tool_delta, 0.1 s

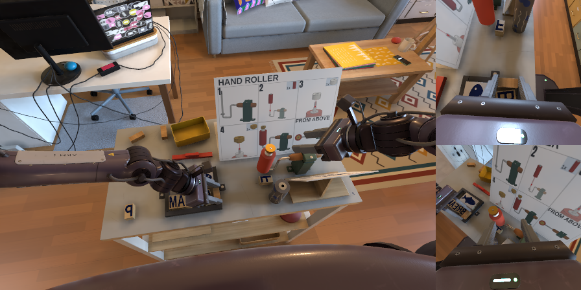R 234 478 332, -50 74 44, 67 1 74, 54. L -4 644 248, 62 78 8, 14 0 -99, 44. Base. Head -8 56. Camera 693, 0 83 56, 100 0 0

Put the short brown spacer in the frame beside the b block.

R500500500 L496500499500500500490 B500500500
